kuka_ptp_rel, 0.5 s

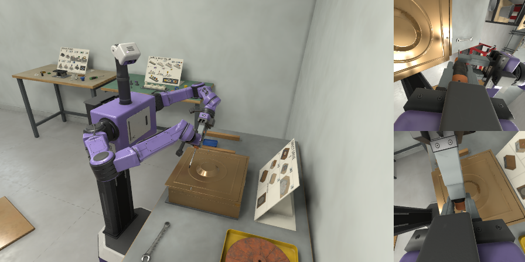R joints 96 45 98 106 -41 -71 -11, 473 -3 294, 0 71 -70, 100 -1 0, 27. L joints 105 48 90 106 -33 -70 73, 474 24 313, 0 -71 -71, 0 -71 71, 30. Torso joints 745. Base. Camera 900 -983 941, -35 81 -47, 91 42 3

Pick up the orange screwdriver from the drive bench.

R: GRIP(60.5)
L: GRIP(0.0)
